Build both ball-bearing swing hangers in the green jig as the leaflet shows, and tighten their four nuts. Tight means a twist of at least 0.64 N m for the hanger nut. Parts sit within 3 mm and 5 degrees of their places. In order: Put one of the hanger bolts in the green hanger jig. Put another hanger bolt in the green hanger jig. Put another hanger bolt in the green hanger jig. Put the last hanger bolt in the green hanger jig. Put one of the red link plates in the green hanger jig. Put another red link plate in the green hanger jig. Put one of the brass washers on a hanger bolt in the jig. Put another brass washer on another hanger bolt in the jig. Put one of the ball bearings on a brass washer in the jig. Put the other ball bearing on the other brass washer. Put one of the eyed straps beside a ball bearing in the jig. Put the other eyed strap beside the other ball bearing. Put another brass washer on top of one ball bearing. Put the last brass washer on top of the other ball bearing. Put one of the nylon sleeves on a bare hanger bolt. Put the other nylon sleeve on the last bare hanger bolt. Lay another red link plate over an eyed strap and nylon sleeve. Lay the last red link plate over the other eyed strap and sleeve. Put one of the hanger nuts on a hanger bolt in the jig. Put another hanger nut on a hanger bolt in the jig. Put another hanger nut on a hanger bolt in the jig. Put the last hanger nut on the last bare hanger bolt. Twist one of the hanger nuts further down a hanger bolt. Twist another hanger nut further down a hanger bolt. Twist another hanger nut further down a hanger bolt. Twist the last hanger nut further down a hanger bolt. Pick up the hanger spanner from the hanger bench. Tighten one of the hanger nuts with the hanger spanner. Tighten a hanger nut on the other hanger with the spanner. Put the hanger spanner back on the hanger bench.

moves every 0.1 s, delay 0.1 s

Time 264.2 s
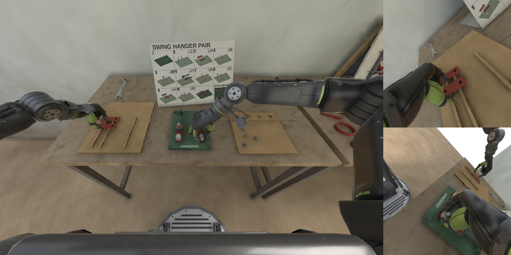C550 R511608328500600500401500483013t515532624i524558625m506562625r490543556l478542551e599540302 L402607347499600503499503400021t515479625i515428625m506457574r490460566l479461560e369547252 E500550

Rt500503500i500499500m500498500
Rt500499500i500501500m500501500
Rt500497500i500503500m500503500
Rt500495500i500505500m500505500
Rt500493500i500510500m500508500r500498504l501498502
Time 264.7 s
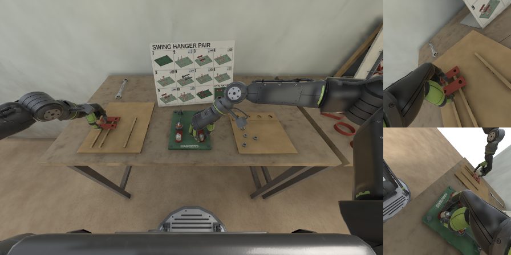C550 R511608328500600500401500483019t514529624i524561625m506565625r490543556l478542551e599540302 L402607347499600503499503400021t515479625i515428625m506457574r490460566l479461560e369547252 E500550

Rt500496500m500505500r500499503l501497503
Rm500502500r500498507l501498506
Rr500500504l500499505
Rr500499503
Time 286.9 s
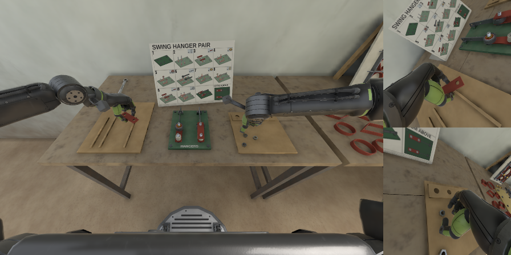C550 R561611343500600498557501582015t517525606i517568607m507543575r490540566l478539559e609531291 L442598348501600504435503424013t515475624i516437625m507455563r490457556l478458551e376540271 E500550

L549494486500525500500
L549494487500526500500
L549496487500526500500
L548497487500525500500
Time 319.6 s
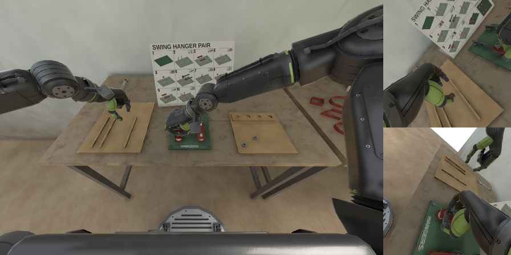C550 R487606329501600500403501525005t517532607i518561608m507544565r490542557l478541552e570514305 L435587343500600499474499404021t515479624i515428625m507456574r490460566l479461559e375534265 E500550

Rt500495501i500504500
R501499499t500495500i499506500m500499503r500500502l500499502
R500499498501500500500t500497500i499506500m500499506r500500504l500500503
Rm500499507r500499503l500499503
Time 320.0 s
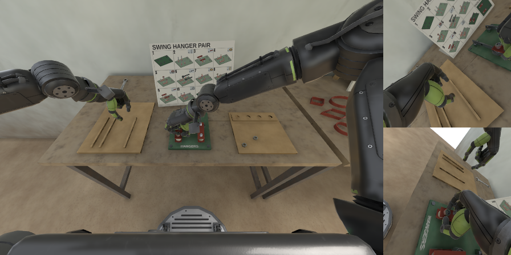C550 R487606329501600500403501526013t517527607i518566608m507544566r490542558l478541553e570514304 L435587343499600499474499404021t515479624i515428625m507456574r490460566l479461559e374534264 E500550

Ri500501500m499500506r500497504l501497503
Ri500499500r500498504l501498503
Rl501499503
Rm500500501l500500502
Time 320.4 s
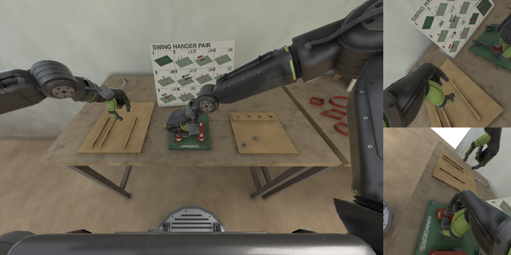C550 R487606329501600500403501526014t517526607i517568608m506543573r490539564l479539557e570514304 L435587343499600499474499404021t515479624i515428625m507456574r490460566l479461559e374534264 E500550

Rr500501502l500500502
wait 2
Rt500499500i500501500
R503491499500501500500
R507479499500502500500
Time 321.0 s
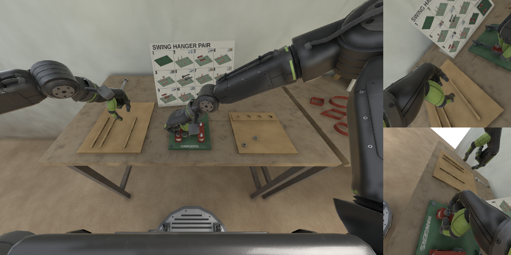C550 R487606329501600500403501526014t517526607i517568608m506543574r490540566l479539559e570513304 L435587343499600499474499404021t515479624i515428625m507456574r490460566l479461559e374534264 E500550

R521477500500507500500
R540487500500514500500
R552495500500518501500e524476475
R554498500500519501500e527483476
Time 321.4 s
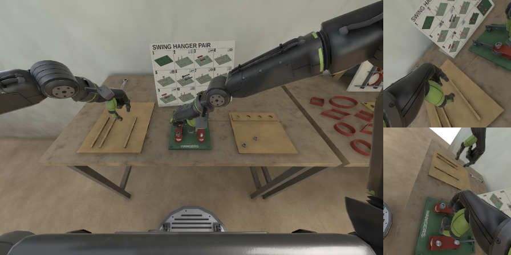C550 R500599329501600500408501540015t517526607i517568608m506543574r490540566l479539559e579504295 L435587342500600499474499404021t515479624i515428625m507456574r490460566l479461559e374534264 E500550

R554501500500519500500e532492477
R554502500500519499500e547509480
R554503500500519499500e561527480
R555504501500519500500e563538476
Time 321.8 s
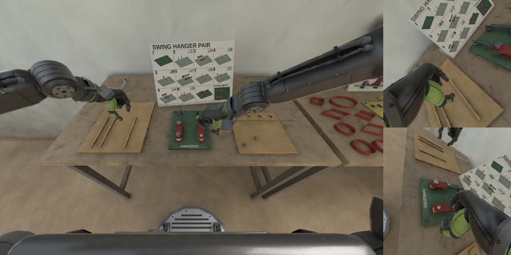C550 R523600330501600500424501565015t517526607i517568608m506543574r490540566l479539559e600507286 L435587343500600499474499404021t515479624i515428625m507456574r490460566l479461559e374534265 E500550

R555506500500519500500e558542471
R554506500500519499500e551544467
R554507500500519499500e544547464
R554509500500519499500e537548462
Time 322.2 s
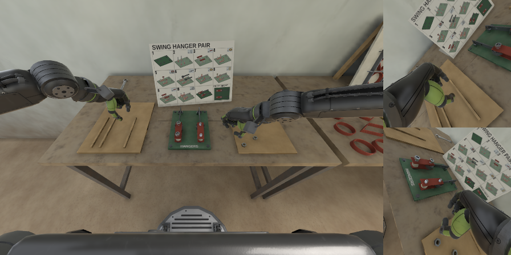C550 R546602330501600500445500584015t517526607i517568608m506543574r490540566l479539559e623527271 L435587343499600499474499404021t515479624i515428625m507456574r490460566l479461559e374534264 E500550

R552509501500518500500e528543462
R551510501499518500500e521538463
R539512500500514499500e513528473
R523516499500508499500e505518488
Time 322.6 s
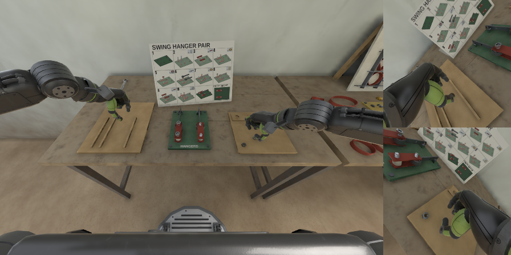C550 R570607331500600499472501596015t517526607i517568608m506543574r490540566l479539559e632543256 L435587343499600499474499404021t515479624i515428625m507456574r490460566l479461559e374534265 E500550

R509512500500503499500e503508495
R503505500
hold
hold
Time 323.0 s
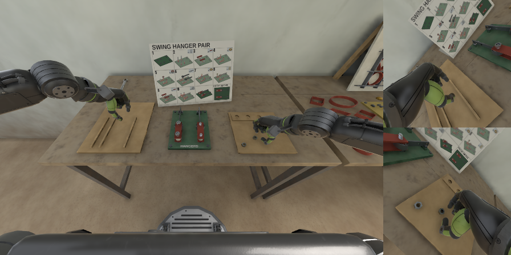C550 R573611331501600499475501597015t517526607i517568608m506543574r490540566l479539559e633546255 L435587343499600499474499404021t515479624i515428625m507456574r490460566l479461559e374534265 E500550

hold
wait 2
R498499500
hold
hold
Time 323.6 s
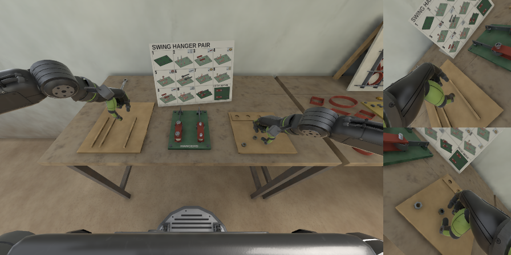C550 R573611331501600499474501597015t517526607i517568608m506543574r490540566l479539559e632545255 L435587343499600499474499404021t515479624i515428625m507456574r490460566l479461559e374534265 E500550

hold
R499500499500495500500
R498501500500488500500
R498502500500484500500
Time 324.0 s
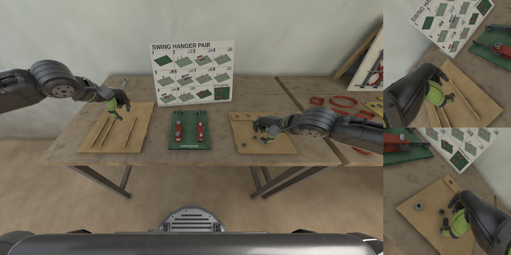C550 R572611331501600499469501595015t517526607i517568608m506543574r490540566l479539559e632546255 L435587343499600499474499404021t515479624i515428625m507456574r490460566l479461559e374534265 E500550

R497502500500482501500
R497502500500481501500
R497502500500481500500
R497502500500483500500
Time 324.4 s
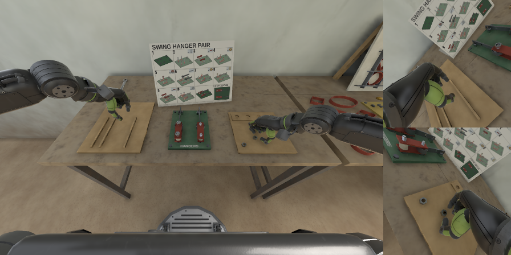C550 R571613331501600499442501581015t517526607i517568608m506543574r490540566l479539559e632546256 L435587343499600499474499404021t515479624i515428625m507456574r490460566l479461559e374534265 E500550

R498502500500485500500
R499507500500491500500
R499511499
R500508499500499500500
